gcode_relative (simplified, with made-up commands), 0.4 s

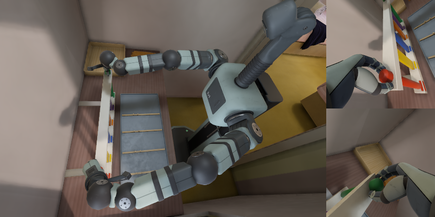R 662 -244 1055, -1 0 -100, 17 -99 0, 31, tips 12 17 104, 21 61 106, 4 61 106, -8 37 47. L 662 283 1056, 0 0 -100, -54 84 0, 32, tips 13 -16 105, 20 -61 106, 6 -60 105, -8 -35 48. Base. Camera 546 391 1727, -22 -49 -84, -98 11 19

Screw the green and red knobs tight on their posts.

T1 G91 G1 X-1.7 Y-0.9 Z1.1 A0.0 B0.0 C31.2 S41.1
T1 M100 (thumb) -0.1 -0.5 0.0
T1 M100 (index) -0.4 2.3 -0.5
T1 M100 (middle) 1.1 2.5 -0.4
T1 M100 (ring) 0.1 -2.6 6.4
T2 G91 G1 X-1.3 Y-0.6 Z0.9 A-0.1 B0.2 C30.8 S41.0
T2 M100 (thumb) -0.1 0.0 0.0
T2 M100 (index) 0.1 -2.3 0.1
T2 M100 (middle) -0.1 -3.0 0.1
T2 M100 (ring) 0.0 1.1 4.9
